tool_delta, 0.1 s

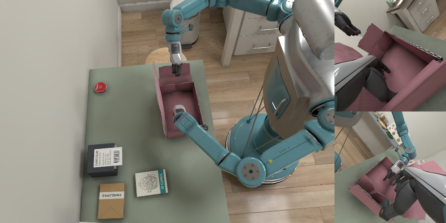R -8 1002 709, -13 99 -6, 15 -4 -99, 29, tips 15 14 109, 16 74 108, 7 43 74. L 1 1126 517, -15 99 -2, 16 1 -99, 48, tips 13 -3 124, 14 -88 125, 6 -44 73. Base. Camera 1143, -4 89 45, 100 4 0

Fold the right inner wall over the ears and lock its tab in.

R496500487500500500498t501502498i500500500m500500499 L504503516500502501502t502501500i501497500m500500500
